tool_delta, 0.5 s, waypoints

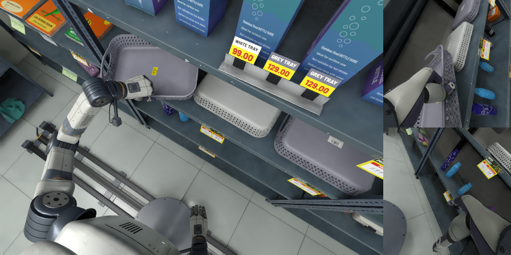R 1 1085 -91, 4 99 9, -8 -9 99, 96, tips 15 -12 123, 21 106 124, 4 106 125, -13 107 122, -28 104 102. L -181 722 398, 7 92 37, -96 17 -24, 0, tips 41 -60 114, 20 -38 119, 5 -42 121, -12 -47 119, -27 -52 109. Base. Camera 1767, -2 94 34, 100 2 0

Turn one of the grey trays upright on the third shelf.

R500500500 L481485518500500514501t480492497i500500500
